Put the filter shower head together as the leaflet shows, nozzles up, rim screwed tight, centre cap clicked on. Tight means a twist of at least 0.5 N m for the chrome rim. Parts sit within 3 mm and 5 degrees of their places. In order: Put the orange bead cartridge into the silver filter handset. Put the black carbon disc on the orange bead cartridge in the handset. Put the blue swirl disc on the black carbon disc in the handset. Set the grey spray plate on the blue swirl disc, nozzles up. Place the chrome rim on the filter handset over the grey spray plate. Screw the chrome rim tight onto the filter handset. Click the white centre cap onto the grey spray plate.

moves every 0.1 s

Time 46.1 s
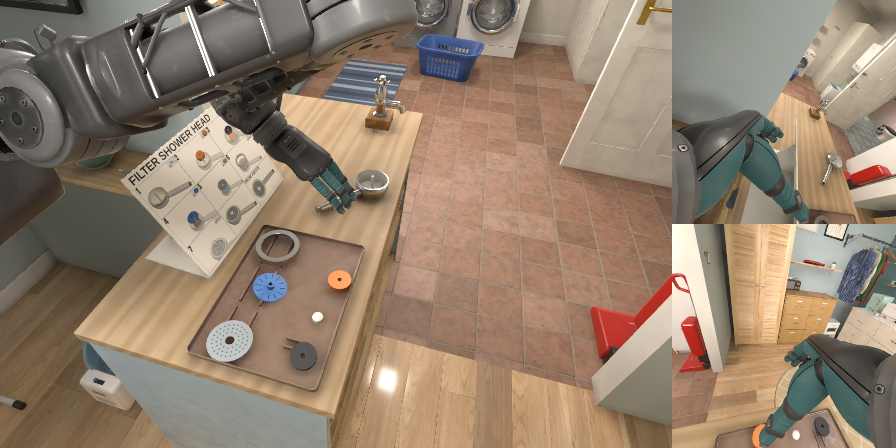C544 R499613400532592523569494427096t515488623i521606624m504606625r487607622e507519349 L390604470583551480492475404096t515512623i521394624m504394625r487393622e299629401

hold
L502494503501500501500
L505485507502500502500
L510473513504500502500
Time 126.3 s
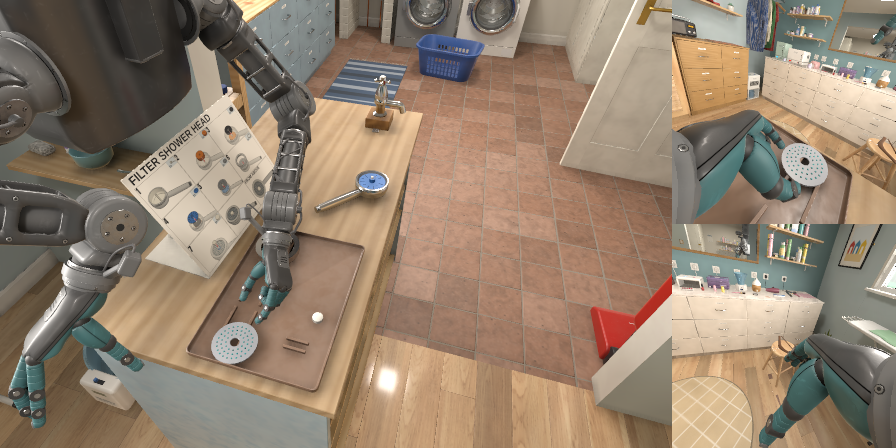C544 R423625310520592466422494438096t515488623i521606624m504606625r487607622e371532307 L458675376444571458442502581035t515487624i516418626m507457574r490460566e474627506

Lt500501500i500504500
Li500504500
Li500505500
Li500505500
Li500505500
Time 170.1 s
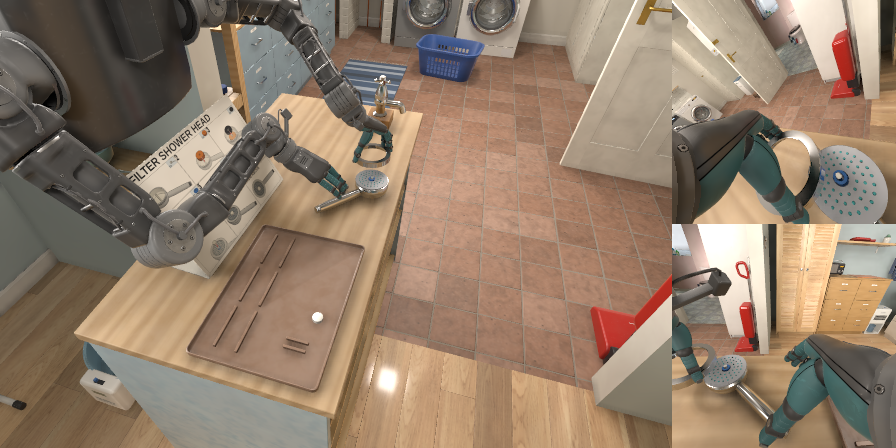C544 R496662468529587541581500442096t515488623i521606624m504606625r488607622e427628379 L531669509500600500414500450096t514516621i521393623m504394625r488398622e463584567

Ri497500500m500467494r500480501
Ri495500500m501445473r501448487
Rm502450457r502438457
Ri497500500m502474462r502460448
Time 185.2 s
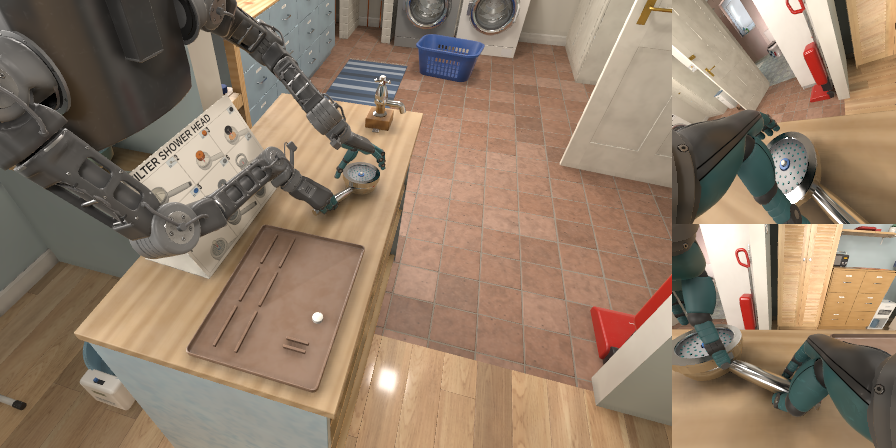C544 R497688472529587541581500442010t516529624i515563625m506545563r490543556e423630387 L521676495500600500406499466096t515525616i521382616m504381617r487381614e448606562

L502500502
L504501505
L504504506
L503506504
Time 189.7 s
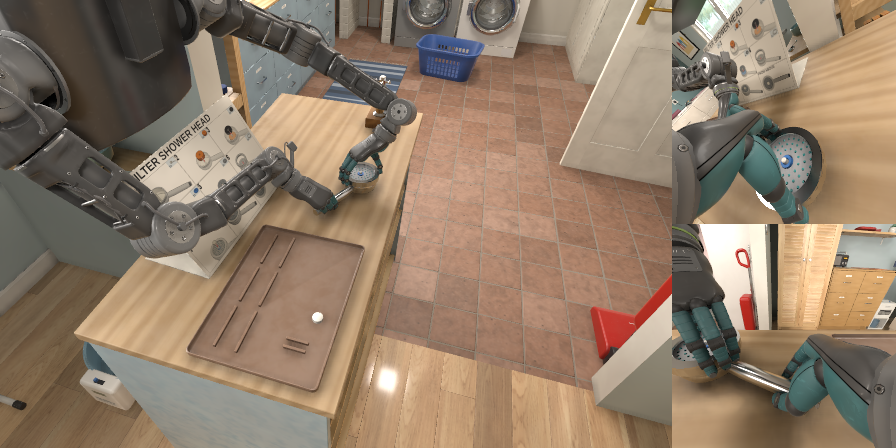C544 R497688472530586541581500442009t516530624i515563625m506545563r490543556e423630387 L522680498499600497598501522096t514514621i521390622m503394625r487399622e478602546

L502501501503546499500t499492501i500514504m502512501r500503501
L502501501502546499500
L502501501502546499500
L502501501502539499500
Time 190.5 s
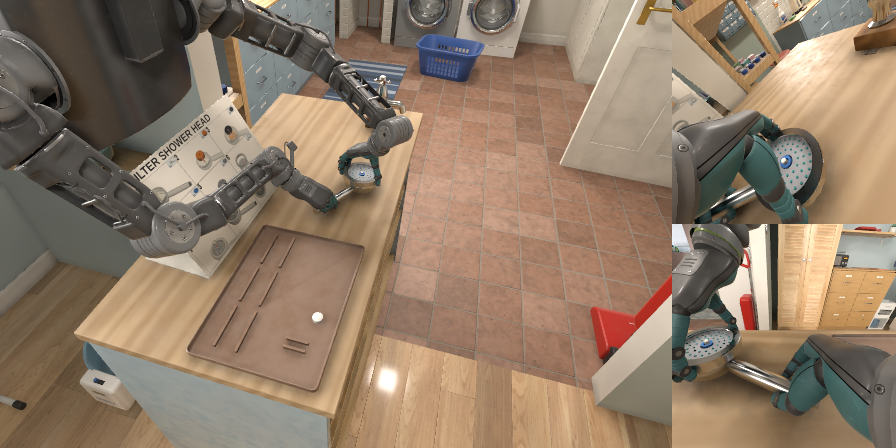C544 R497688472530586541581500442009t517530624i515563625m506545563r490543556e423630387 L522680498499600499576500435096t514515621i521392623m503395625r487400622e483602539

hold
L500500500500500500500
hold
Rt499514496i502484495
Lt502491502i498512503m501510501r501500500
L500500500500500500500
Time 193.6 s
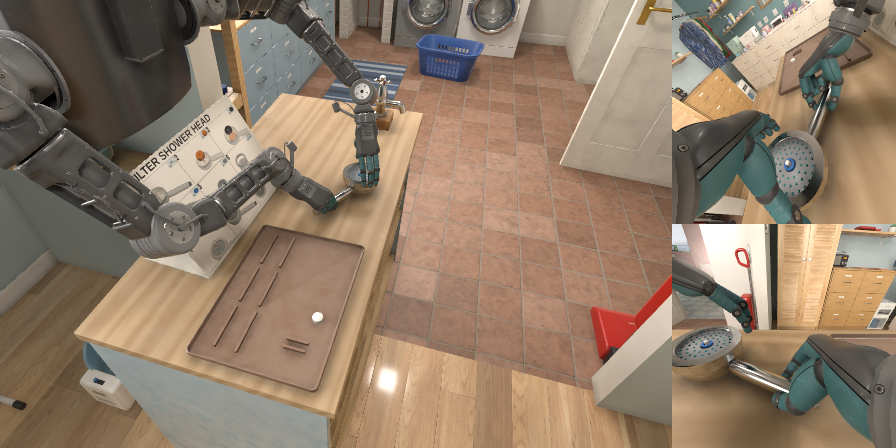C544 R497688472529587541581500442009t515530624i515563625m506545563r490543556e423630387 L522677498500600500484500599096t515524616i521382617m504381617r488381613e464578568

L499500499500485500500
L500500499500486499500
L500500501500487499500
L499501500500487500500
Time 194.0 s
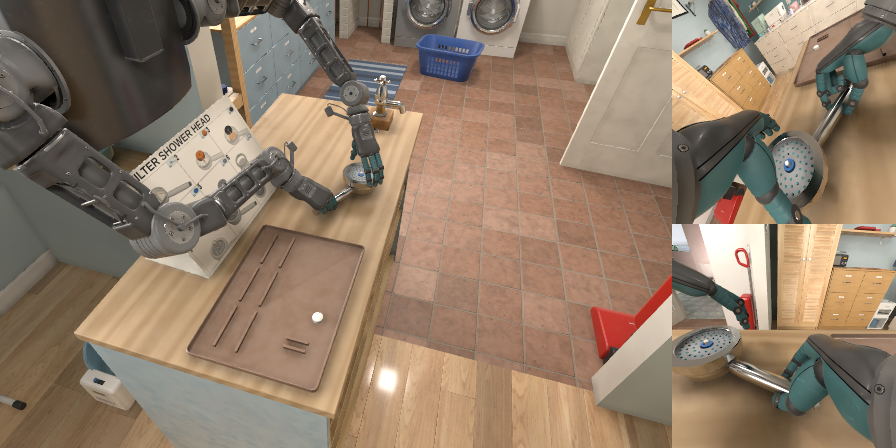C544 R497688472529587541581500441009t515530624i515563625m506545563r490543556e423630387 L522677498500600500465500594096t515524616i521382617m504381617r488381613e463574569

L500500500500486500500
L500500500500486500500
L500500500500486500500
L500500500500486500500
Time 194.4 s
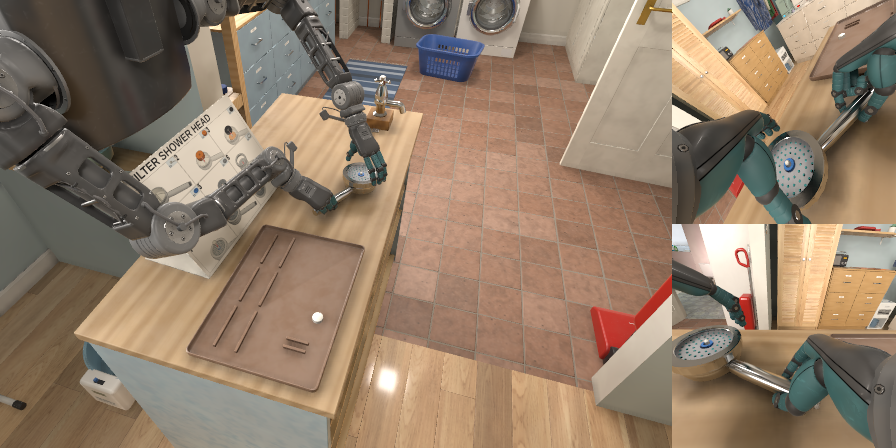C544 R497688472529587541581500441009t515530624i515563625m506545563r490543556e423630387 L522677498500600500444500583096t515524616i521382617m504381617r488381613e462572570

L500500499500486500500
L500500500500486500500
L500500499500483500500
L500500500500480500500
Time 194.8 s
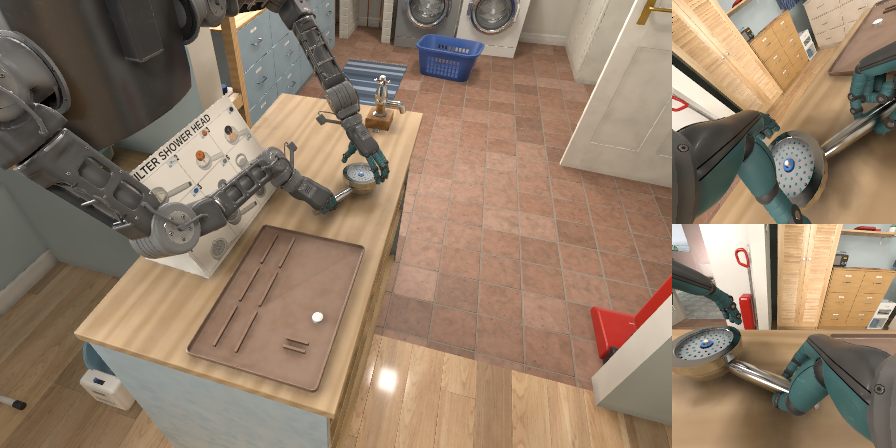C544 R497688472529587541581500442009t515530624i515563625m506545563r490543556e423630387 L522677498499600500430499571096t515524616i521382617m504381617r488381613e462572570

L501500499500474500500
L502499499500466499500
L502499499500458499500
L501500500500453499500
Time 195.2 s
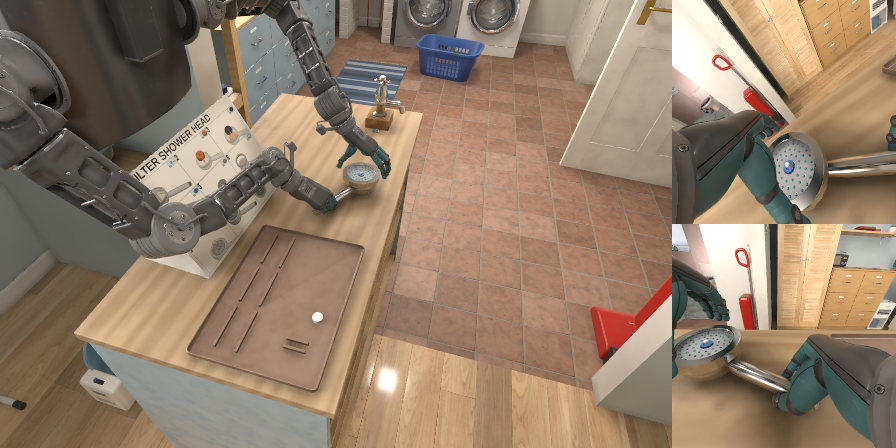C544 R497688472529587540581500441009t515530624i515563625m506545563r490543556e423630387 L522677497499600500406499534096t515524616i521382617m504381617r488381613e461577570

L500503500500461499500
L500505500500473500500
L500506500500481500500
L500506500501485500500
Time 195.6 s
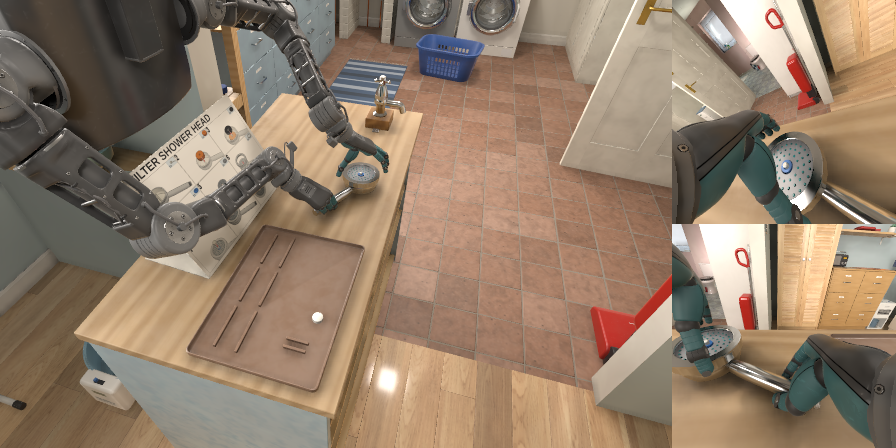C544 R497688472529587540581500441009t515530624i515563625m506545563r490543556e423630387 L522679497500600499402500480096t515524616i521382617m504381617r488381613e459590566

L500504500501491500500
L500502500
hold
hold
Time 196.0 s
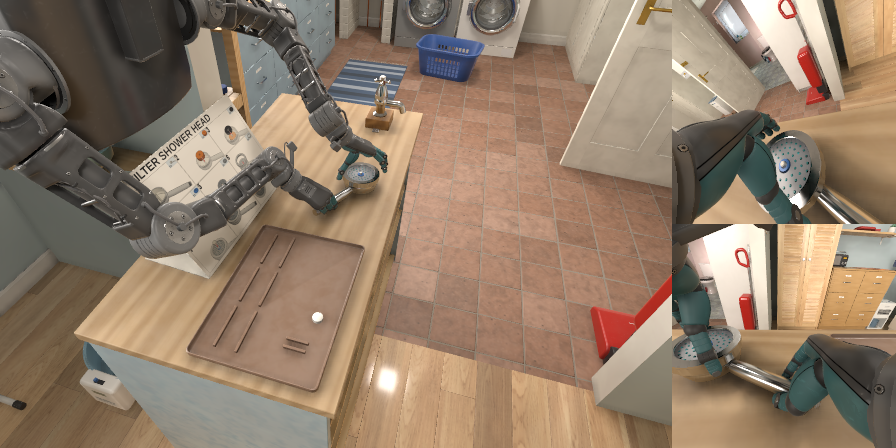C544 R497688472529587541581500442009t515530624i515563625m506545563r490543556e423630387 L522680497500600500404500473096t515524616i521382617m504381617r488381613e459594565

Li500503502m500504502r500503502
L499500501500501500500t500495503i500504503m500505503r500504503
L498500501500502500500i500504503m500505503r500504503
L498501501500503500500i500505503m500504503r500504503
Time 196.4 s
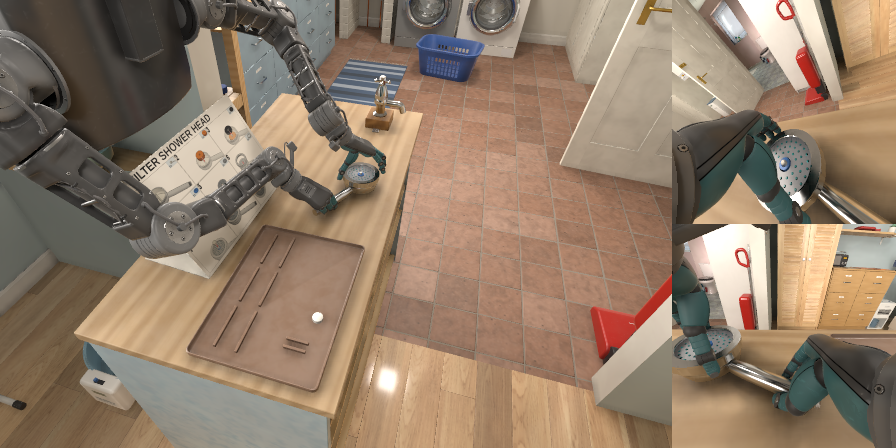C544 R497688472529587541581500442009t515530624i515563625m506545563r490543556e423630387 L522680498500600500403500475096t515520618i521386620m504386620r488385617e459593565

L499501500500503500500t500498501i500505503m500504503r500505503
L500500500500503500500i500505503m500504503r500505503
L500499500500503500500t500498501i500505503m500505503r500505503
L500500500500508500500m500505502r500505503
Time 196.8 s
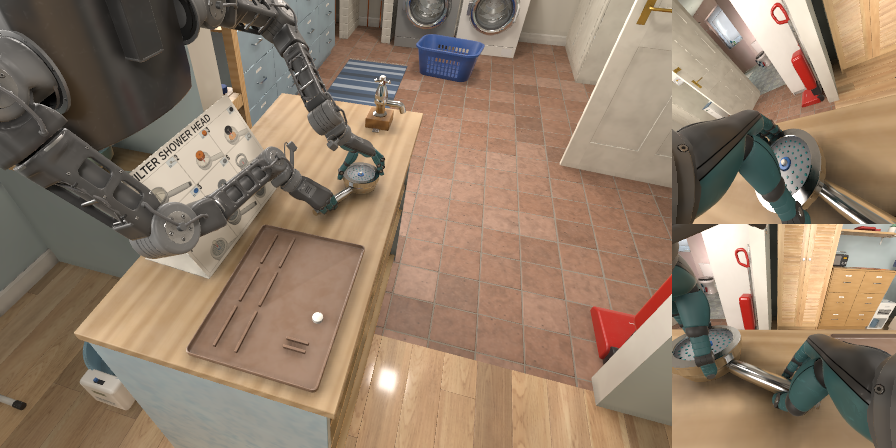C544 R497688472529587541581500442009t515530624i515563625m506545563r490543556e423630387 L522680498500600500402500480096t515518620i521390622m504391624r488391620e459592566

L500501500500516501500t500496502i500501500m500506501r500505502
L499501500500527501500t500501500m500505501r500506501
L499502500500538501500m500506500
L498502501500540501500t499495502i501507503m500502501r500505500
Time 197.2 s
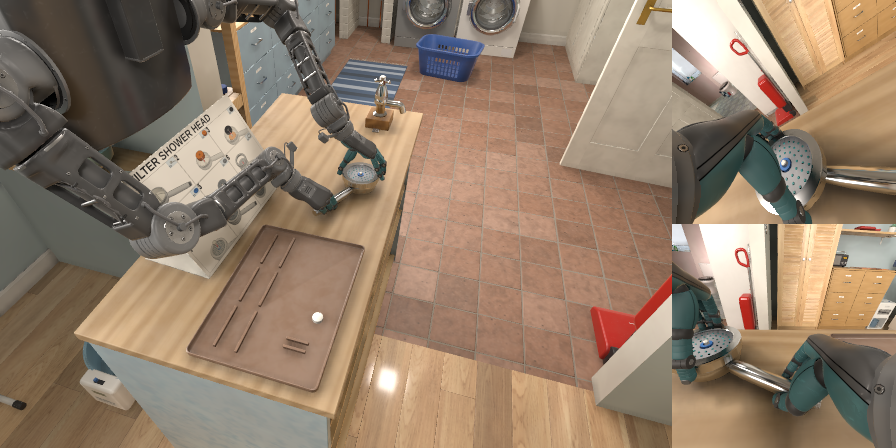C544 R497688472529587541581500441009t515530624i515562625m506545563r490543556e423630387 L522680498500600501403500524096t516520620i520390623m504396625r488397622e460582569

L497502501499534501500t499486504i501510504m500502501
L497502501499527501500t499480505i501512504m500504501
L499502501500521501500i500513504m501507501
L499502500500518500500i500515505r500503500
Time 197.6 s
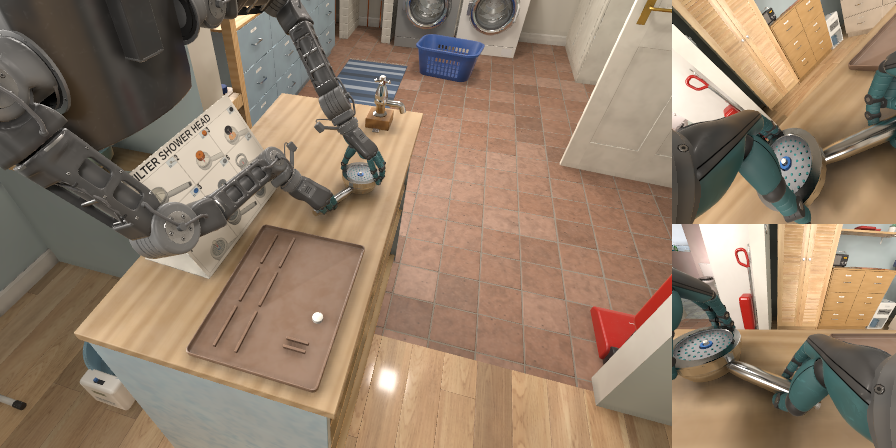C544 R497688472529587541581500442009t515530624i515563625m506545563r490543556e423630387 L522680498500600500419500558096t517515622i521390622m504394625r488399622e461575570

L499502500500516500500t498485503m501509501
L499502500500516501500
L499502500500515501500
L499502501500515500500
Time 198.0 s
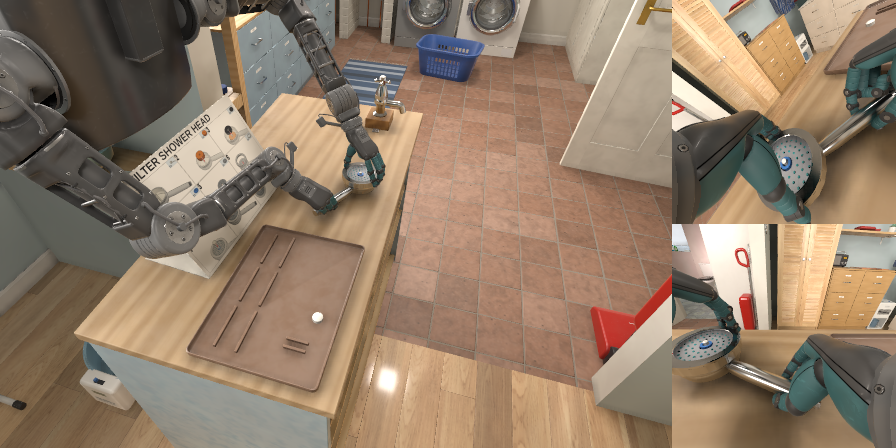C544 R497688472529587541581500441009t515530624i515563625m506545563r490543556e423630387 L522680498500600500432500574096t516515622i521390622m504394625r488400621e462573570

L499502501501515500500
L499503501501515501500t498486503r500504501
L499503501501516501500
L498503501501517501500
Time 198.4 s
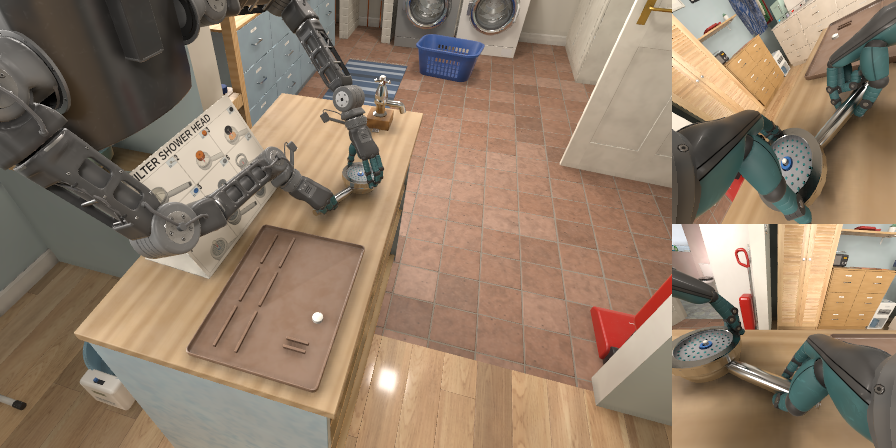C544 R497688472529587541581500442009t515530624i515563625m506545563r490543556e423630387 L522680498501600500453500588096t517515622i521390622m504394625r488400622e463574569

L498502501501517501500t496485503m500508501r501503500
L498503501501520501500
L498503501500525501500
L498503501500532501500
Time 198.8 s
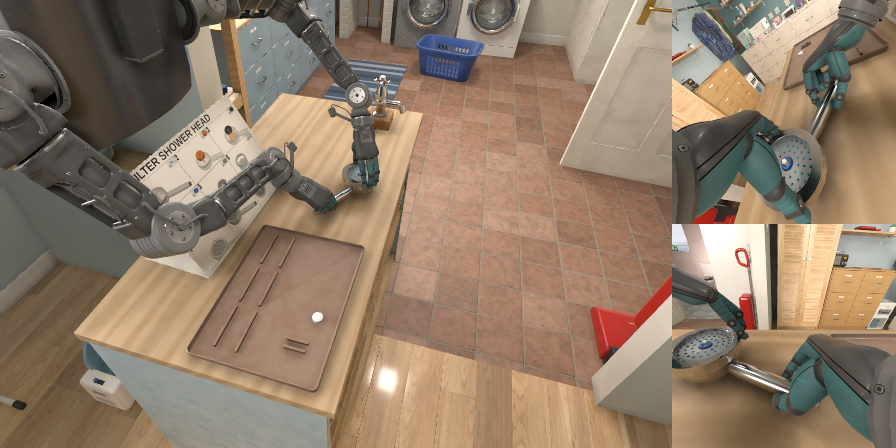C544 R497688472529587541581500442009t515530624i515562625m506545563r490543556e423630387 L522680498500600499484501599096t516515622i521390622m504394625r488400621e464577568

L498503502501540501500
L498502502501545501500t496486502
L499502502501546501500
L499503502502546500500
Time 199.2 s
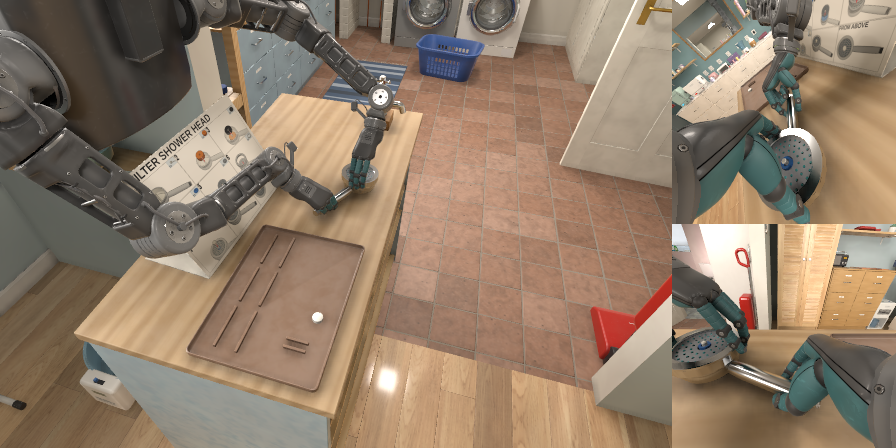C544 R497688472529587541581500442009t515529624i515562625m506545563r490543556e423630387 L521680498500600498547501588096t516514622i521389622m504393625r488399621e469589561

L500502501502547500500t497488502m501509501r500505501
L500502501502547500500
L500502501502546500500
L501502502502546500500
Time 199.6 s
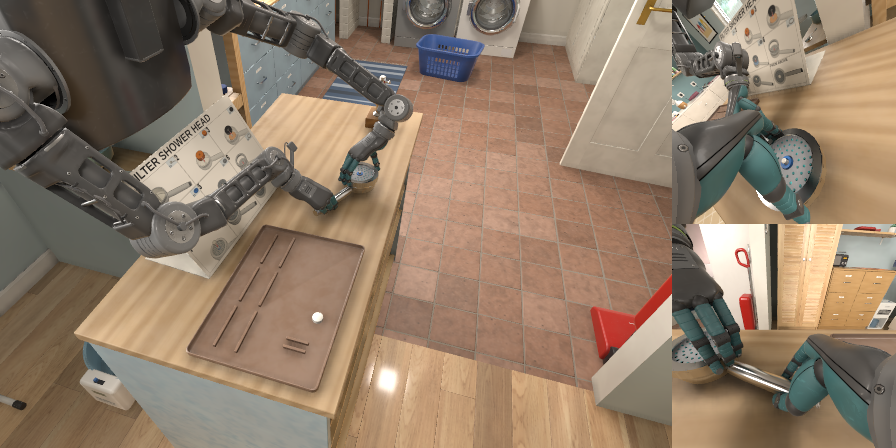C544 R497688472529587541581500442009t515529624i515562625m506545563r490543556e423630387 L521680498499600498592501538096t516515622i521389622m504393625r487399621e477597550

L501502501502546499500
L501502501502546499500
L502501501502546499500
L502501501501544499500
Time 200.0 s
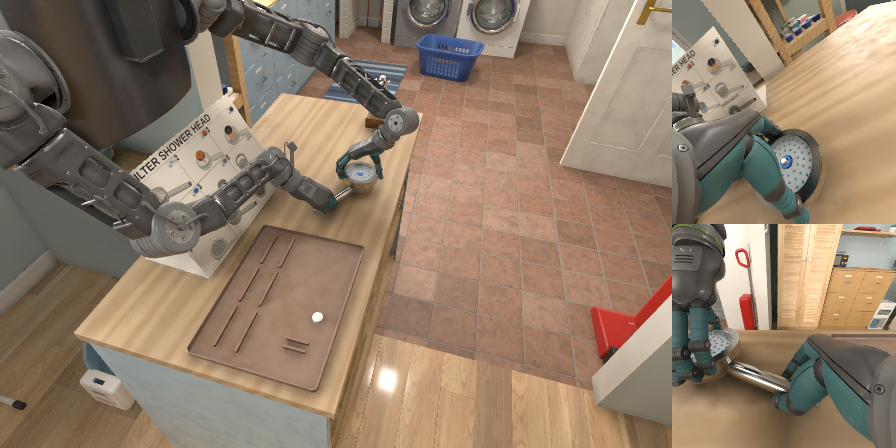C544 R497688472530586541581500442009t515529624i515562625m506545563r490543556e423630387 L521680499499600499598500479096t515514622i521389622m504393625r487399621e483599542

L502501501501541499500
L502501500501529499500t499489502i499517505r502506501
L502501500501513500500
hold
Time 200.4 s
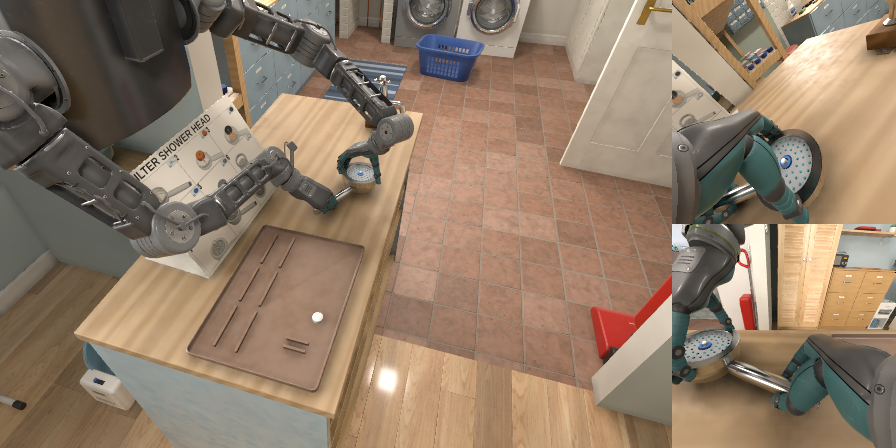C544 R497688472529586541581500442009t515530624i515562625m506545563r490543556e423630387 L522680498499600500581500441096t514515622i520390623m504393625r488399621e484599540

hold
L500500500500500500500
hold
hold
Lt500489502m500510501r501506501
hold
L500500500
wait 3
L501501501500498500500t499493502i499510504m500506501r500504501
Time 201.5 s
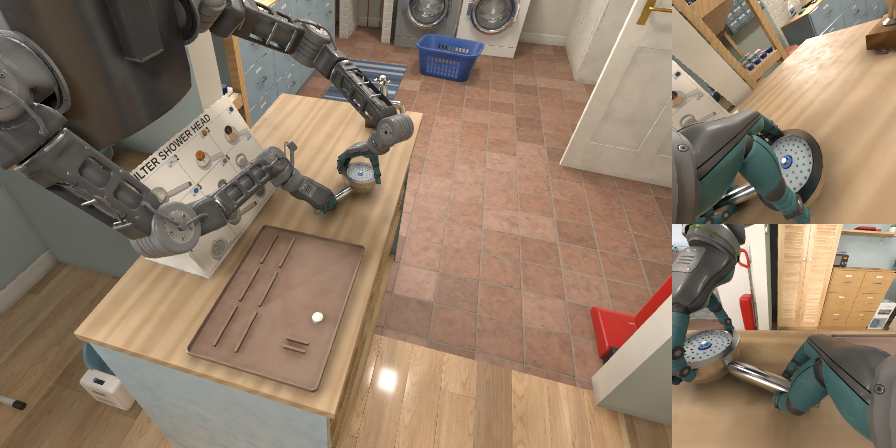C544 R497688472529586541581500442009t515530624i515562625m506545563r490543556e423630387 L522680498499600499581500441096t516515622i521390623m503393625r488399621e484599540

L501501501501497499500t500498500i500502501m500501500r500501500e502497500
L501501501501497499500t501501500i500499499m500498499r500498500e503495500
L501501500500496499500t502502500i500497498m500496498r501496500e503495500
L501498500500492500500t502504499i500495496m500494496r501491498
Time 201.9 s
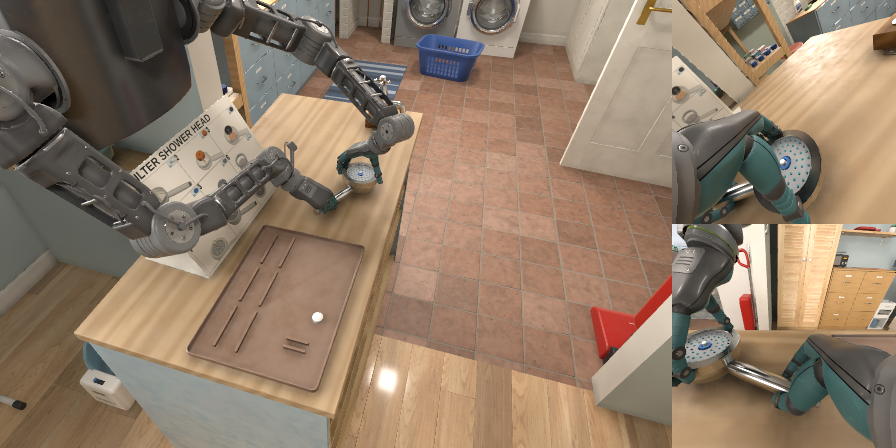C544 R497688472529587541581500442009t515530624i515563625m506545563r490543556e423630387 L522680499500600500584500446096t515519620i521388622m503390624r488395621e485597540

L501495500500487500500t502510494i500486489m500488492r500484492
L500493499499484500500t501510493i500485487m501492495
L500493500500480500500t499505496i501494494
L499495501500468500500t499499499i500503502
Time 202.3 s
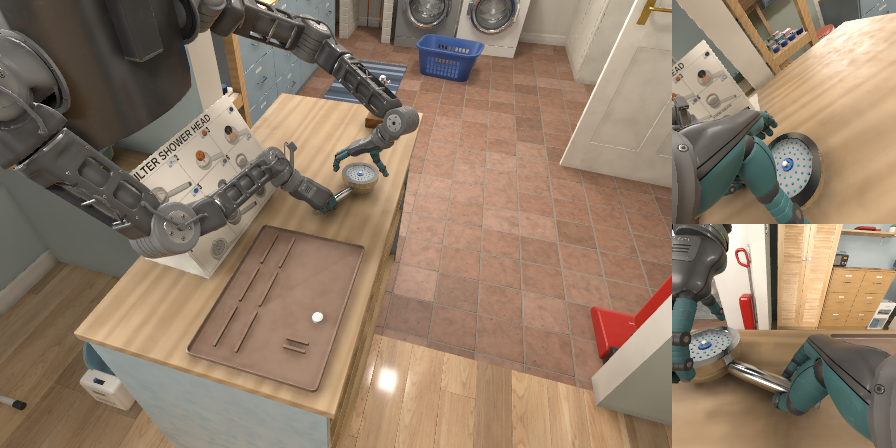C544 R497688472529587541581500442009t515530624i515562625m506545563r490543556e423630387 L522677499500600500596500472096t516527615i521376612m504381618r488381613e485597542

L499498500500456500500i500506505r500499500
L499500501500451500500
L499500500499449500500t500499500
L499500500499449499500t500499501
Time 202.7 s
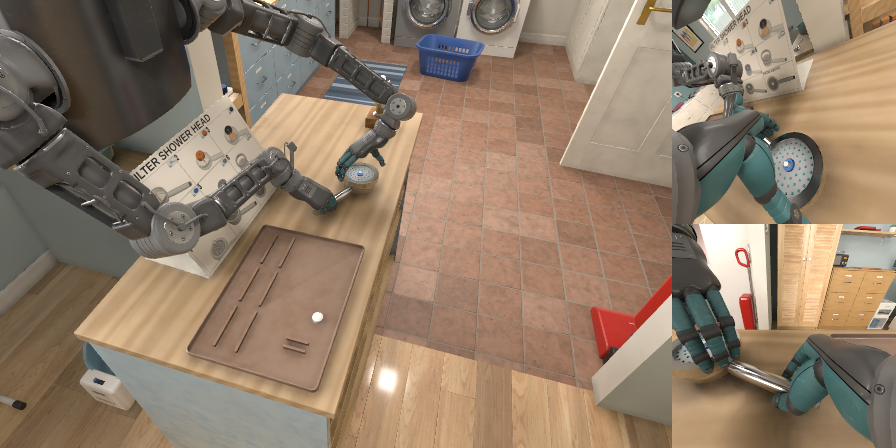C544 R497688472529587541581500442009t515530624i515562625m506545563r490543556e423630387 L521677499500600500594500535096t515526615i521381616m504381618r488380614e479596549

L500500500500449499500
L500500500500449500500
L500500500499450500500
L500500500499451499500
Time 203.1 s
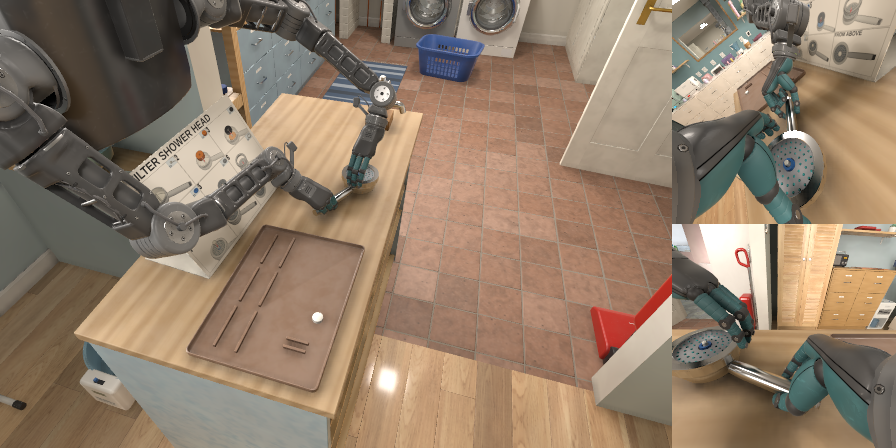C544 R497688472529587541581500442009t515530624i515562625m506545563r490543556e423630387 L521677499499600501535500594096t515525616i521382616m504381618r488380614e469588561

L500499499499454499500
L499499499499463499500
L499500499499472499500
L500500499499479499500
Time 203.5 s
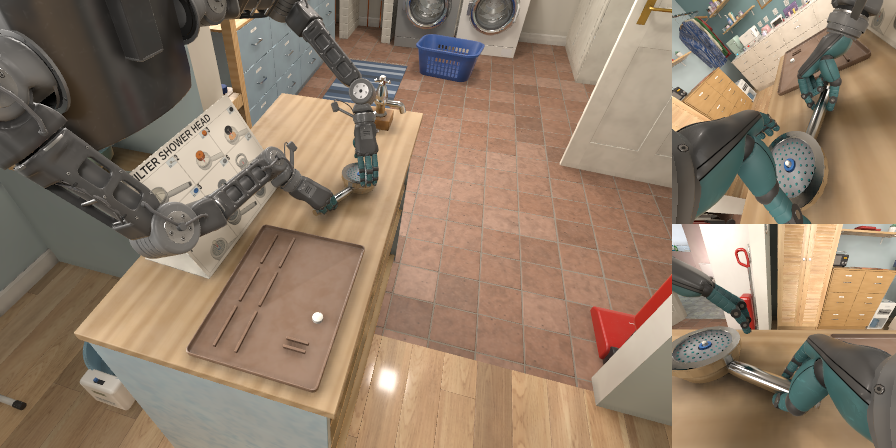C544 R497688472529587541581500442009t515530624i515562625m506545563r490543556e423630387 L521677498500600500483500599096t515525616i521382616m504381618r488380614e464577568

L500500499500484499500
L499500500500486500500
L500500500500486500500
L501500500500487500500
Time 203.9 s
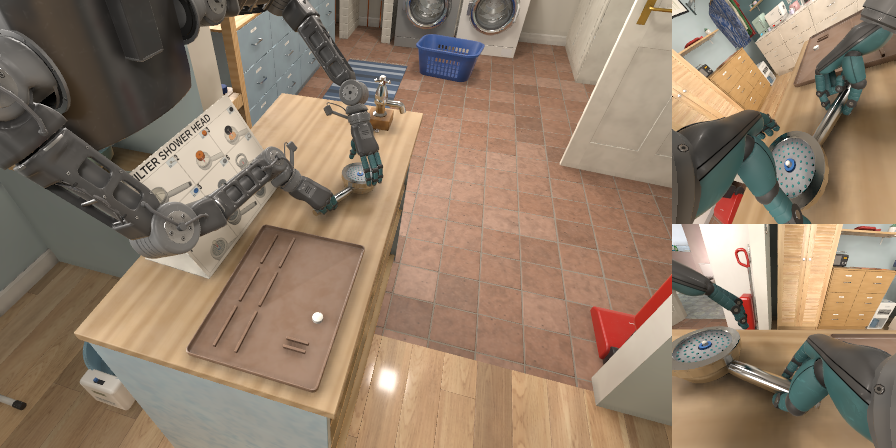C544 R497688472529587541581500442009t515530624i515562625m506545563r490543556e423630387 L521677498500600500462500593096t515525616i521382616m504381618r488380614e463573569

L500500499500487500500
L500500500500486500500
L500500500500486499500
L500500500500486500500
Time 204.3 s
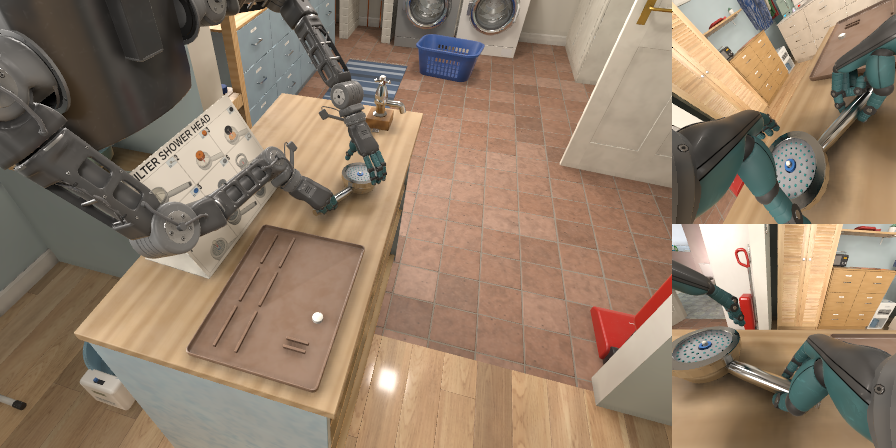C544 R497688472529587541581500442009t515530624i515562625m506545563r490543556e423630387 L521677498500600500444500583096t515525616i521382616m504381618r488380614e462571570

L499500499500486500500
L500500499500486500500
L500500499500485500500
L501500500500482500500
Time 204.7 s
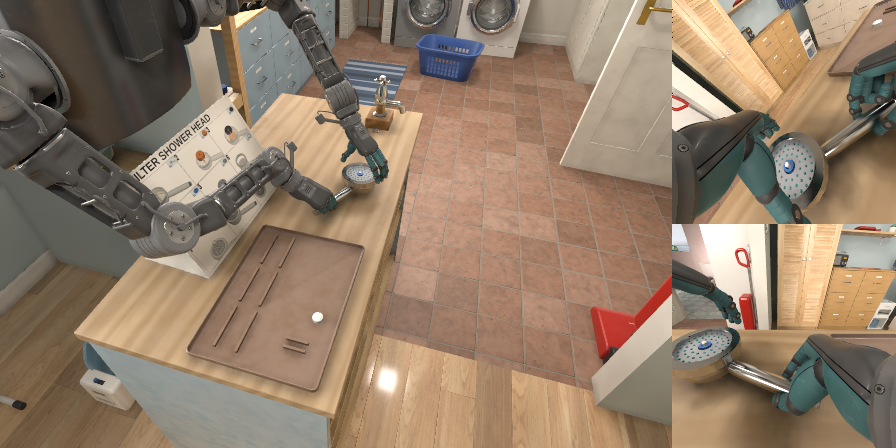C544 R497688472529587541581500442009t515530624i515562625m506545563r490543556e423630387 L521677498499600500430499571096t515525616i521382616m504381618r488380614e462571570

L501500500500479500500
L501500499500471500500
L501500499500462499500
L501500499500456499500
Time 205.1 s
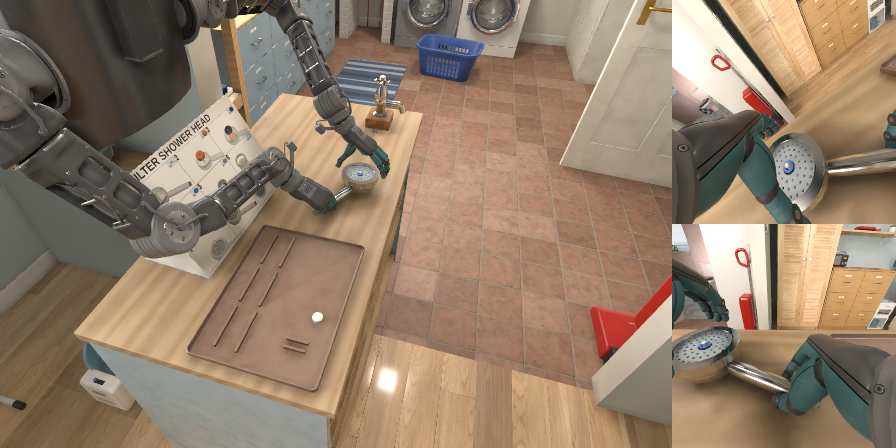C544 R497688472529587541581500442009t515530624i515562625m506545563r490543556e423630387 L522677498500600500404500527096t515525616i521382616m504381618r488380614e461575570

Rt501514496i503484494 L501500500500452499500
L500501500500458499500
L499504500500470500500
L500506500501480500500
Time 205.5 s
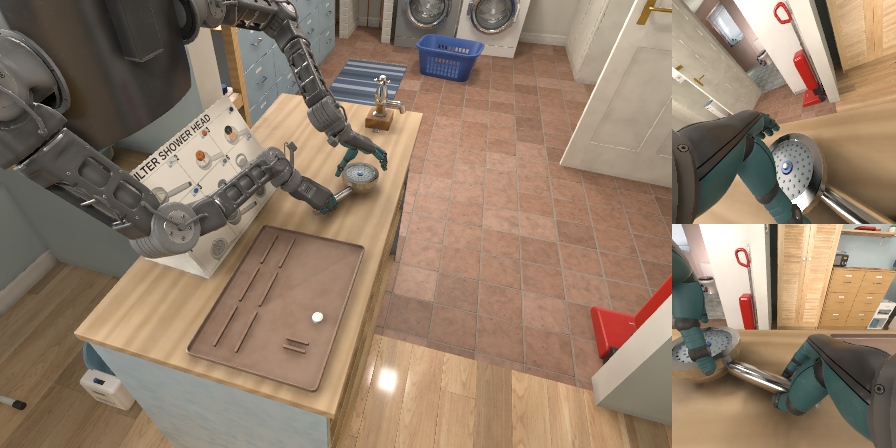C544 R497688472529587541581500442009t515529624i516562625m506545563r490543556e423630387 L522677498500600499403500477096t515525616i521382616m504381618r488380614e460589566

L500507500501485500500
L500505500500490500500
hold
hold
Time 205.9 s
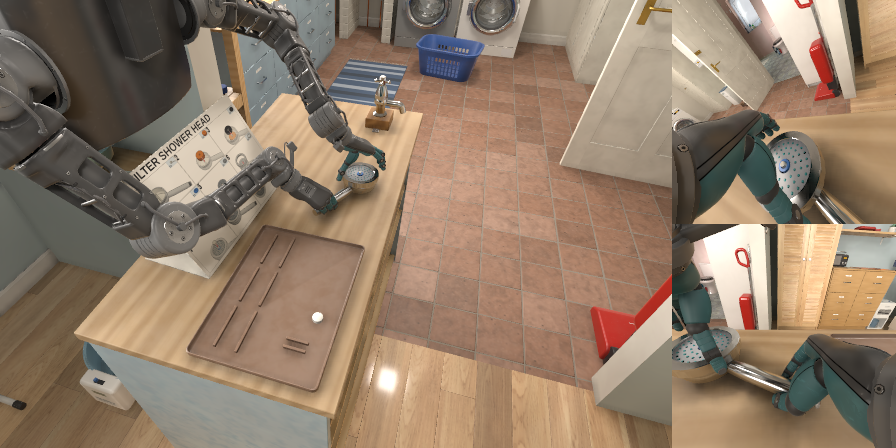C544 R497688472529587541581500442009t515529624i516562625m506545563r490543556e423630387 L522679498500600500408500462096t515525616i521382616m504381618r488380614e460595564

hold
Lt500497501i500505503m500505503r500505504
L499502501500501501500t500495502
L499503502500502500500t500496502i500504503m500505503r500506504
L499502502500503500500t500497502i500503503m500504503r500507504
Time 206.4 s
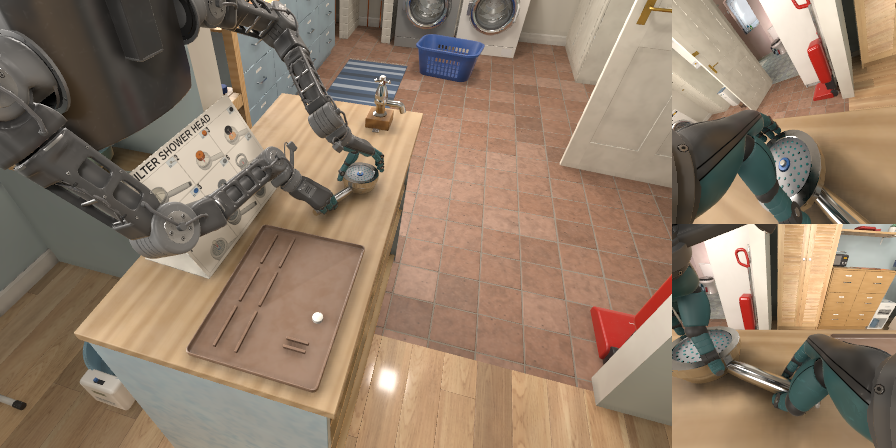C544 R497688472529587541581500442009t515529624i516562625m506545563r490543556e423630387 L522680498500600500407500464096t515521618i521386620m504387621r488386618e460595564

L499501501500503500500i500504503m500504503r500507503
L500500501500503500500t500498501i500507504m500505503r500506503
L500500500500505500500t500498502i500508504m500505503r500506501
L500500500500510500500t500497502i500505502m500505502
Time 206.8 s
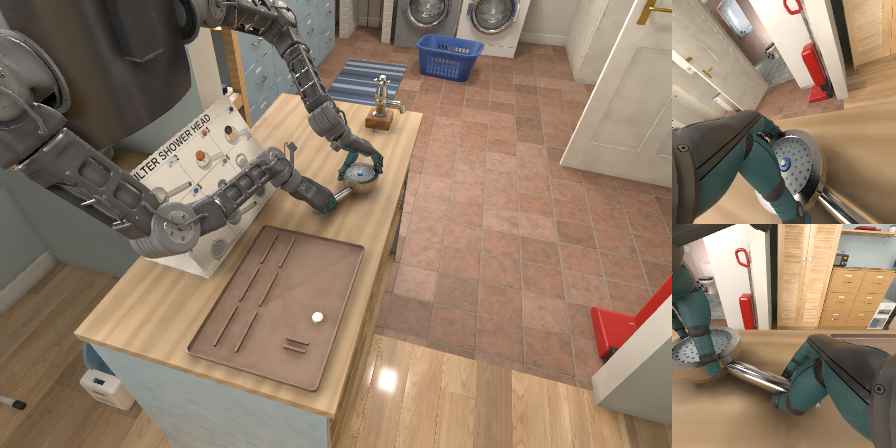C544 R497688472529587541581500442009t515529624i516562625m506545563r490543556e423630387 L522680498500600500404500471096t516520620i521391623m504393625r488395621e460593565

L499501500500518500500t499500500i500502501m500506501r500506500
L499501500500531500500t499500499m500505500r500506500
L499501500500541501500t499496501i501503501m500499500r500502500
L499501500500541501500t499489504i500508503m500501500
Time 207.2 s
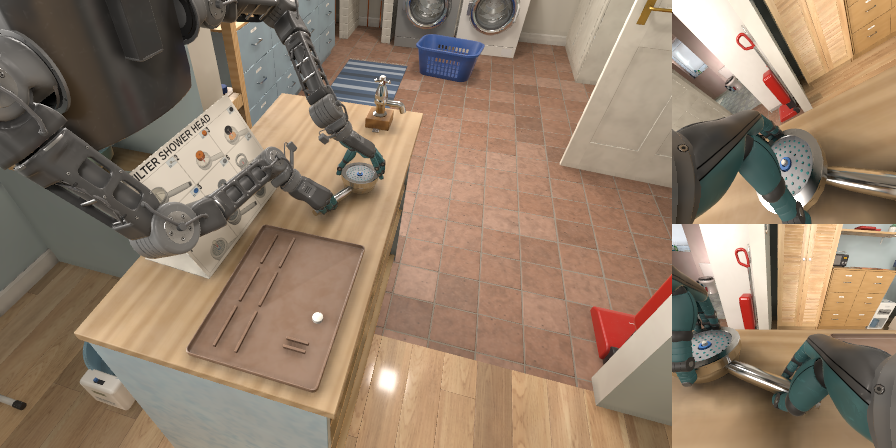C544 R497688472529587541581500442009t515529624i516562625m506545563r490543556e423630387 L521680498500600500402500518096t516518620i521391623m504394625r488400621e460582569

L498502500500537501500t500483505i500511503m500503500
L498502500500531500500t500481505i500514504m500506501
L499502501500524500500t500483504m500507501
L499501501499519501500m501508501r500503501
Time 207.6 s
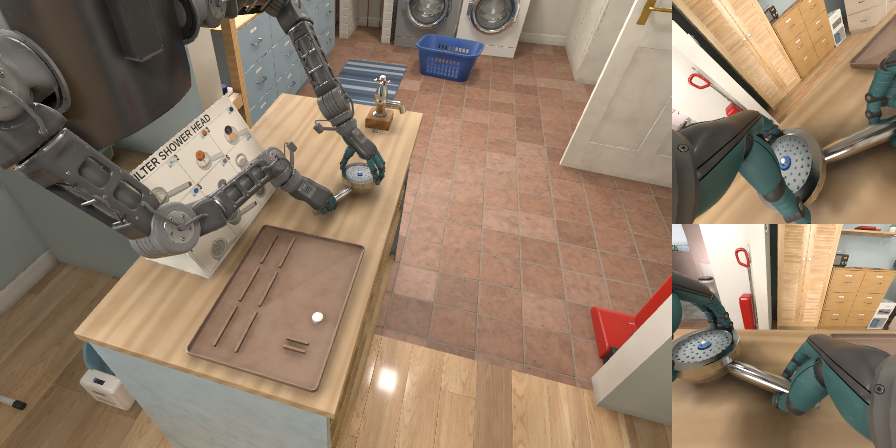C544 R497688472529587541581500442009t515529624i516562625m506545563r490543556e423630387 L521680498500600500418500557096t516515622i521391623m504394625r488398621e461575570

L499502501500517501500t499485503
L499502501500516500500
L499502500500515500500
L499502501500515501500
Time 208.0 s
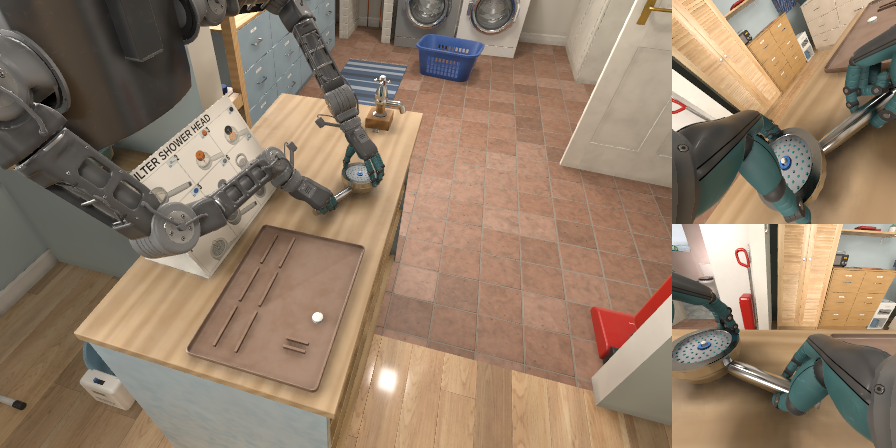C544 R497688472529587541581500442009t515529624i516562625m506545563r490543556e423630387 L521680498500600500431500573096t517515622i521391623m504394625r487399622e462573570

L499502501500515501500
L499503501500515500500
L499502500501515500500t497486503i499515505
L498502501501515501500
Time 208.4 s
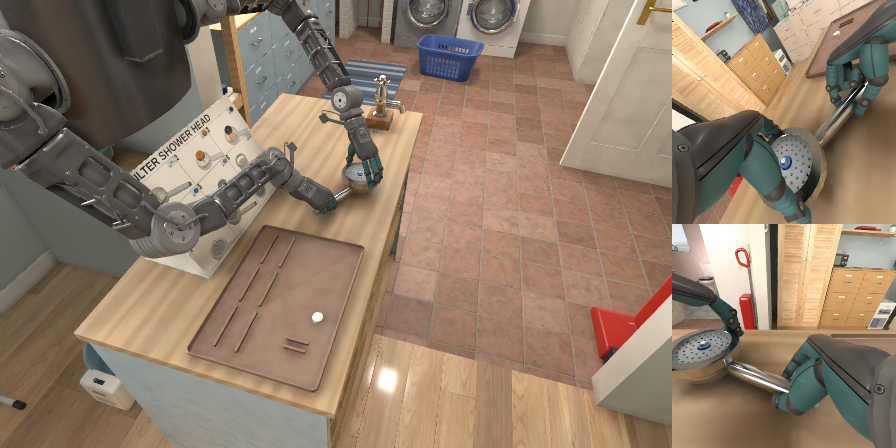C544 R497688472529587541581500442009t515529624i516562625m506545563r490543556e423630387 L521680499501600500451500587096t517515622i521389622m504394625r487399622e463573569

L498502501500516501500
L498503501500519501500
L498503501501522501500t496486503i500515505
L498502501501529501500
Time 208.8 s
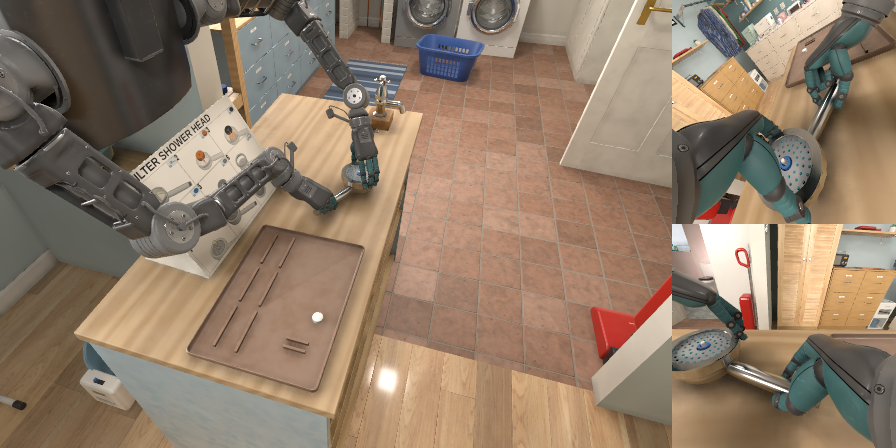C544 R497688472529587541581500442009t515529624i516562625m506545563r490543556e423630387 L521680498501600499474501597096t516515621i521389622m504394625r487399622e464576568

L499502502501537501500
L499502502501542501500
L499503502501544501500
L499502502502546501500
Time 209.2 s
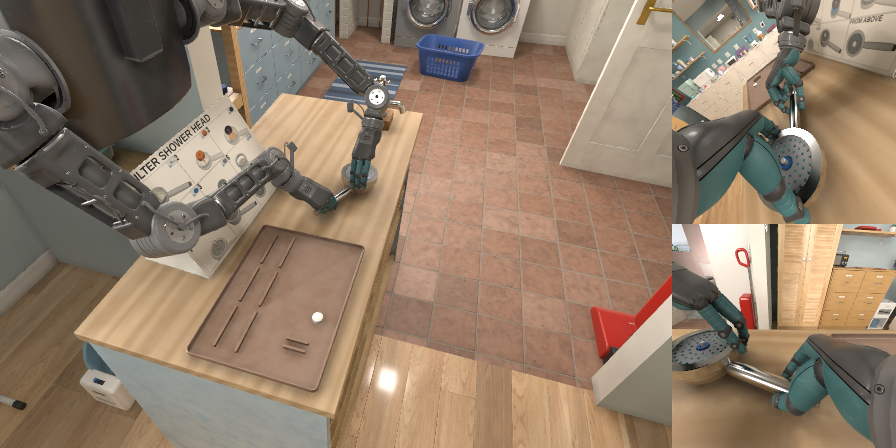C544 R497688472529587541581500442009t515529624i516562625m506545563r490543556e423630387 L521680499500600498540502592096t516515621i521389622m504394625r487399622e468586563

L499502502502546501500
Rt501515496i502485495 L500502502502546500500
L501502502502546500500
L501502502503546500500t498487503i499516505m501508502r501502500
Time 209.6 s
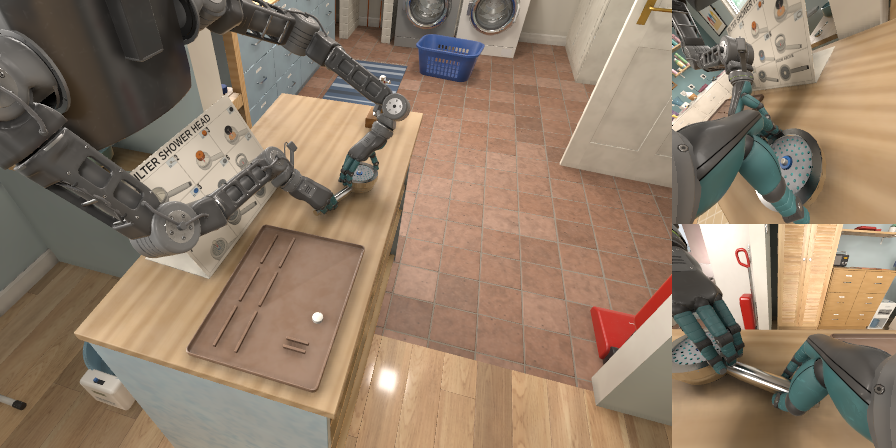C544 R497688472529587541581500442009t515529624i515562625m506545563r490543556e423630387 L521680499499600498585502553096t515515621i521390622m504394625r487399622e476596552

L501502502502546499500
L502501502502546499500
L502501501502546499500
L502501500502546499500t501487503i498516505m501509501
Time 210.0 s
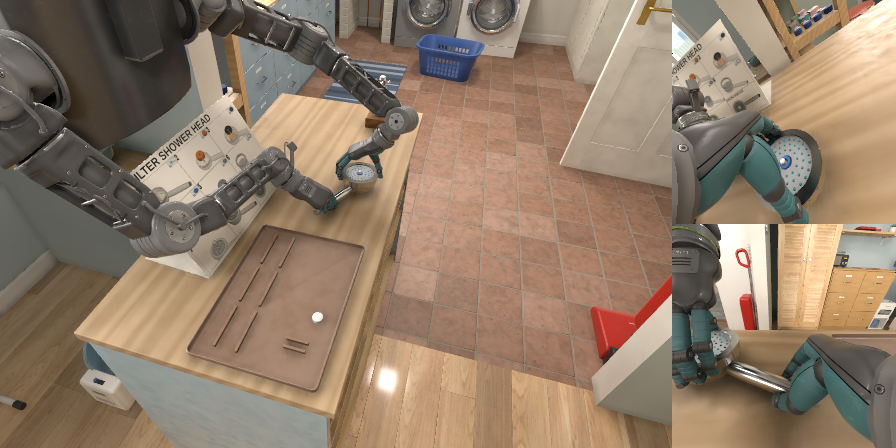C544 R497688472529586541581500442009t516530624i515562625m506545563r490543556e423630387 L521680499499600499599501488096t514516621i521390623m504394626r487399621e482599543

L502501501501546499500
L502501500501535499500
L502501500501520499500t502487503
L502501500501509499500
